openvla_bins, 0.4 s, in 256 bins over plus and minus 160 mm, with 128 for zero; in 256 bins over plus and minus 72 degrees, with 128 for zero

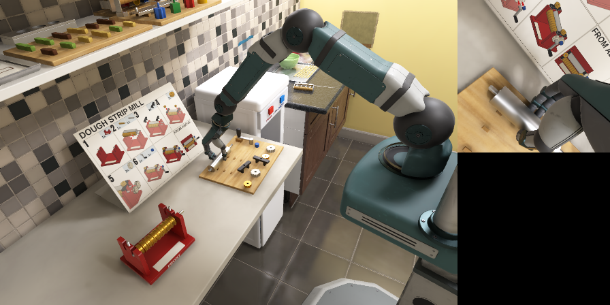R -35 19 1152, 36 80 47, -81 3 58, 30, tips 16 25 124, 21 70 125, 4 71 125. Base. Camera 1585, -8 -80 -59

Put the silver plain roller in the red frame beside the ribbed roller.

128 128 128 128 128 128 101 128 128 128 128 129 127 128 128 127 128 128 128
